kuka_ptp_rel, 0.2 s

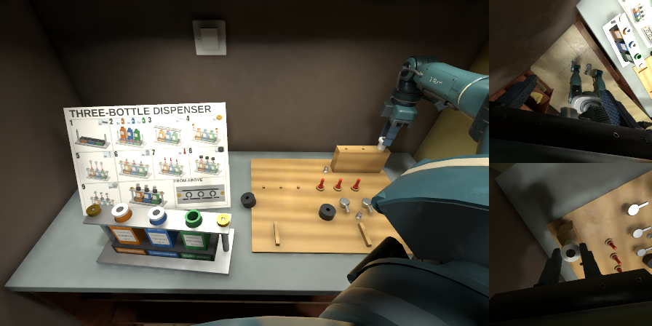R joints 82 83 -90 43 -85 84 -81, 321 -741 140, -1 0 -100, -66 75 1, 31. L joints -10 141 48 90 -36 110 -142, 331 253 542, 0 0 -100, 0 -100 0, 110. Torso joints 463. Base. Head -35 41. Camera 98 -48 549, 61 -43 -66, -58 -82 0

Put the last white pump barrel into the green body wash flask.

R: PTP_REL {A1 4.61, A2 0.74, A3 2.64, A4 1.01, A5 -4.86, A6 5.35, A7 0.54}
R: GRIP(24.7)
L: PTP_REL {A1 0.05, A2 -0.08, A3 -0.01, A4 0.06, A5 -0.02, A6 0.01, A7 0.00}
